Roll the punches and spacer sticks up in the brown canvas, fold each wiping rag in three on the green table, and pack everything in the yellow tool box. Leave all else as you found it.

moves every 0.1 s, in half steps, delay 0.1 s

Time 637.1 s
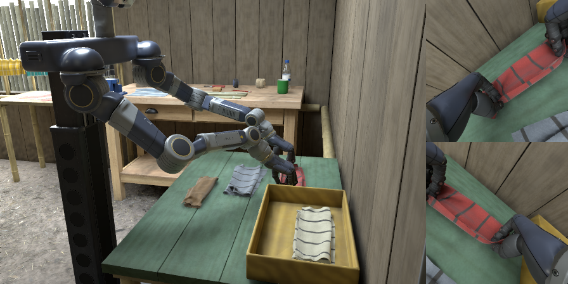C518 R559644557509599507599492489001t515538624i520551626m504557623r487550622l472551609e467592505 L568644603506599491405508531001t515463624i518448626m504446624r487452621l472450609e478582661

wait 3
R499504496
L498504501
R499498496 L500500500500500500500
R499494496 L500494500t502478491
R502488496499500498500 L500488500499500498500
R500482497 L500482500
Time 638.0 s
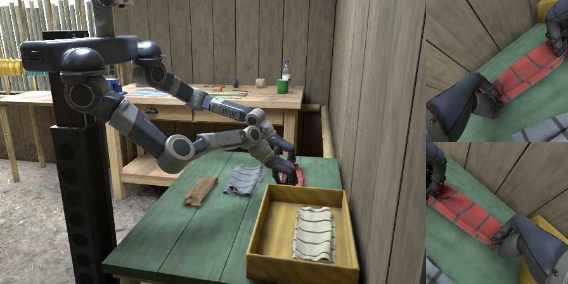C518 R559644556509599506599492488001t515538624i520551626m504557624r487550621l472551609e467592504 L569644603506599491405508531000t515463624i518448626m505447624r487452621l472450609e478582662

R499478498500500497500 L500478497500500497500r500501500
R500478497500502497500e506490495 L500478497500500497500
R502478496499502496500 L500478497499500496500
R503476497 L503476497
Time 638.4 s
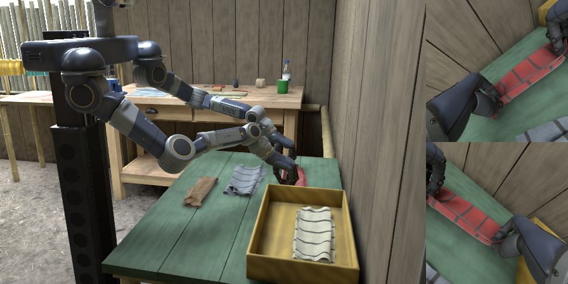C518 R560640556511599506599490488001t515538624i520551626m504557624r487550621l472551609e468590503 L569640603507599490405510531000t515462624i518447626m505448624r487453621l472450609e477581663

R503472497499500496500 L505470496499500496500
R505468496500500494500 L506466495498502494500
R503466495500502494500 L505464496498502494500e505484506
R505464496499502493500 L506464495498500494500
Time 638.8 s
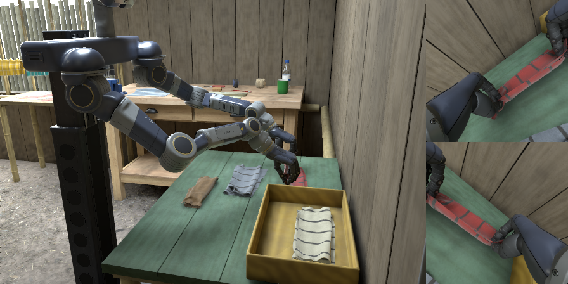C518 R561634555514599505598487488001t515538624i520551626m504557624r487550621l472551609e469589502 L571633602511599489406514531000t515462624i518447626m505448624r487453621l472450609e478579664

R505464496499502493500 L507464496498500494500
R505464496499502493500 L507464496499500493500
R505462493499502493500 L506462495499500493500
R503460492499502493500 L506460492496500493500
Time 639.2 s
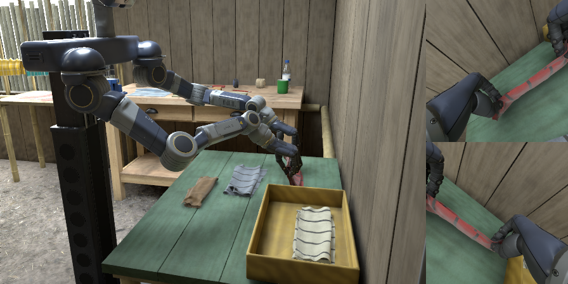C518 R563627555519598504597482486001t515538624i520551626m504557624r487550621l472551609e469588501 L573627602515598488407518531000t515462624i518447626m505447624r487453621l472450609e478577664

R502458490501502492500 L505456488496502493500
R502454487499502490500e505488485 L505452485498502491500e510484502
R501450483498502491500 L507450483498502491500e510482502
R501448483498502491500 L505450482496502490500e510486499
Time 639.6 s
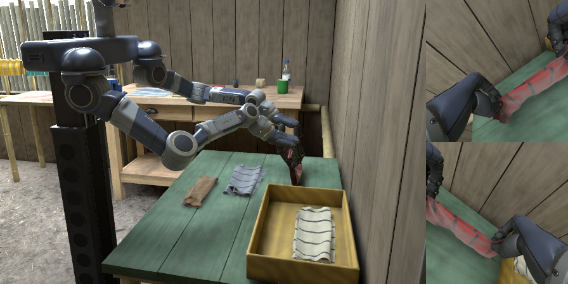C518 R564618553525597504596476485001t515538624i520551626m504557624r487550621l472551609e470587499 L575617600520597485408524532000t515462624i518447626m505447624r487453621l472450609e479575665

R501448483499502490500 L505448482496500490500
R501448483499502490500 L505448482496500490500
R501448483499502490500 L505448482498502491500
R501450483498504491500 L505450482498502491500
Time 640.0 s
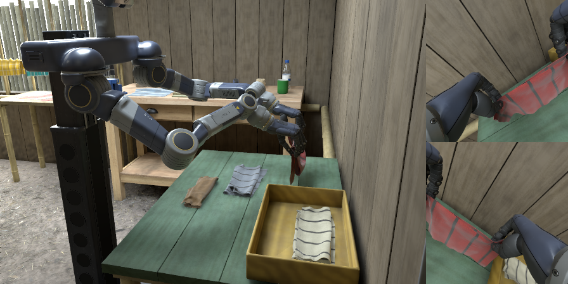C518 R565607549532595502594469484001t515538624i520551626m504557624r487550621l472551609e471585496 L577607596527595483410531531000t515462624i518447626m505447624r487453621l472450609e480573665

R501456486498502491500 L505456485496500493500
R499464490499502493500 L504464489498500494500
R499478493 L501478492499502496500
R499490496 L499488496
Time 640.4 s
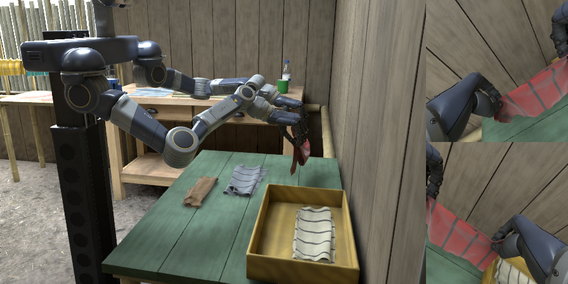C518 R566597546537593500591463482001t515538624i520551626m504557624r487550621l472551609e471583494 L579597593532593481412536531000t515462624i518447626m505447624r487453621l472450609e482571664

hold
hold
R497498500
hold
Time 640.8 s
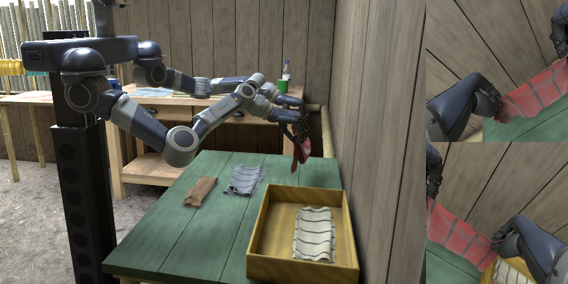C518 R566596546538593500591463482001t515538624i520551626m504557624r487550621l472551609e472583494 L579596592532593480413537532000t515462624i518447626m505447624r487453621l472450609e482570664

hold
L497498497
hold
hold
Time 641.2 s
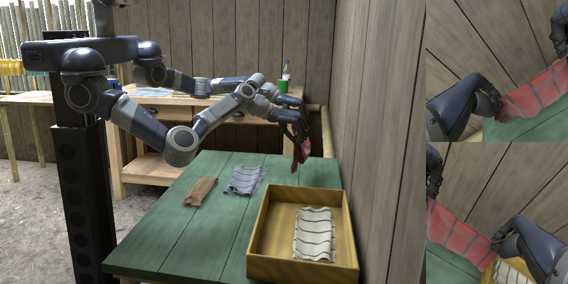C518 R566596546538593500591463482001t515538624i520551626m504557624r487550621l472551609e472583494 L579596592532593480413537532000t515462624i518447626m505447624r487453621l472450609e483570664

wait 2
R496498495 L496498495
R497498487500500497500 L496498490e507494496
R498498470 L498498473499500498500e514500488
R498496452500500497500 L497496454499498496500e521508476
R496496435500500497500 L496496435e528512465
